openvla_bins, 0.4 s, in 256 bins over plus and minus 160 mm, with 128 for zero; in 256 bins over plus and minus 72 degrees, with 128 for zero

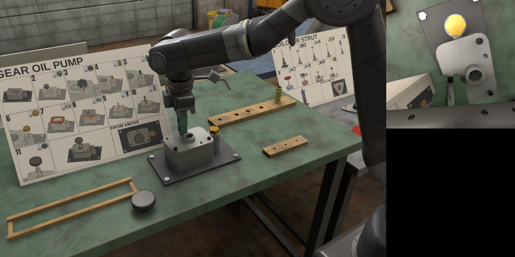R -28 0 874, 3 84 54, 25 52 -82, 9. Camera 1401, -3 -84 -54

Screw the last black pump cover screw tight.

128 128 128 129 158 147 0
